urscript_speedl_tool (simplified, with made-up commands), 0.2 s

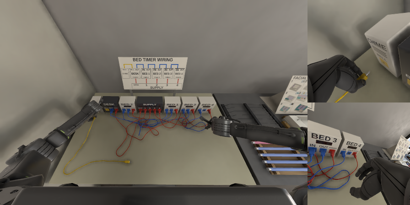R 330 571 289, -10 99 10, 71 0 71, 27, tips 12 20 104, 17 59 105, 4 59 105, -11 59 103, -23 61 92. L -439 652 401, 2 99 14, 100 0 -9, 8, tips 14 -31 104, 17 -52 106, 3 -51 105, -10 -46 101, -23 -48 92. Base. Head 0 50. Camera 704, 0 77 64, 100 0 0

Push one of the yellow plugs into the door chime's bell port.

right: speedl(in_tool([0.000, 0.000, 0.000, 0.00, 0.00, 0.00]), a=5)
right: rq_move(170)
right: set_thumb([0.000, 0.000, 0.000])
right: set_index([0.000, 0.000, 0.000])
right: set_middle([0.000, 0.000, 0.000])
right: set_ring([0.000, 0.000, 0.000])
right: set_little([0.000, 0.000, 0.000])
left: speedl(in_tool([0.038, -0.004, 0.016, 0.01, 0.00, 0.04]), a=5)
left: rq_move(255)
left: set_thumb([0.000, 0.000, 0.000])
left: set_index([0.000, 0.000, 0.000])
left: set_middle([0.000, 0.000, 0.000])
left: set_ring([0.000, 0.000, 0.000])
left: set_little([0.000, 0.000, 0.000])
set_base([0.000, 0.000, 0.00])
set_head([0.00, 0.00])
